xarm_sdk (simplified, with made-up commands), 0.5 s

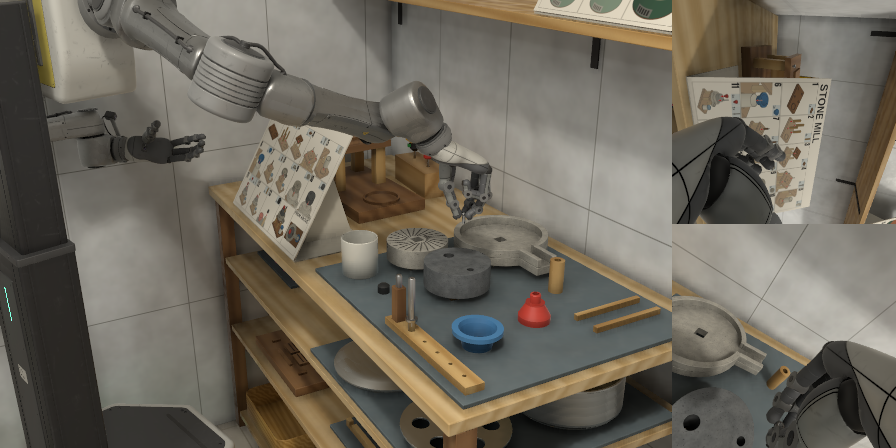R 455 -688 994, 0 -1 -100, 90 -44 0, 3, tips 17 40 134, 26 59 136, 7 59 135, -11 45 66. L 295 61 1035, 20 -85 49, -84 11 53, 104, tips 9 10 133, 25 -112 135, 6 -113 135, -11 -113 131. Base. Camera -582 -1577 1520, 59 72 -37, 76 -65 -3
right.set_servo_cartesian([454.7, -688.3, 994.0, 180.0, 0.5, 63.9])
right.set_gripper_position(24)
right.move_thumb(16.8, 40.0, 134.3)
right.move_index(25.6, 59.1, 135.6)
right.move_middle(6.6, 59.2, 134.9)
right.move_ring(-10.6, 44.5, 66.5)
left.set_servo_cartesian([294.6, 61.4, 1035.1, 46.9, -43.8, 46.2])
left.set_gripper_position(850)
left.move_thumb(8.8, 10.0, 133.1)
left.move_index(24.9, -112.4, 134.9)
left.move_middle(6.5, -112.6, 135.3)
left.move_ring(-11.4, -113.2, 131.3)
base.move(0.0, 0.0, 0.0)

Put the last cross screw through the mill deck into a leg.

right.set_servo_cartesian([527.9, -582.7, 1000.2, 180.0, 0.2, 74.0])
right.set_gripper_position(0)
right.move_thumb(16.7, 43.4, 133.6)
right.move_index(25.2, 57.4, 135.0)
right.move_middle(6.3, 57.7, 134.7)
right.move_ring(-10.6, 44.5, 66.4)
left.set_servo_cartesian([294.8, 61.6, 1035.0, 46.8, -43.7, 46.2])
left.move_thumb(8.8, 9.9, 133.1)
left.move_index(24.9, -112.5, 134.8)
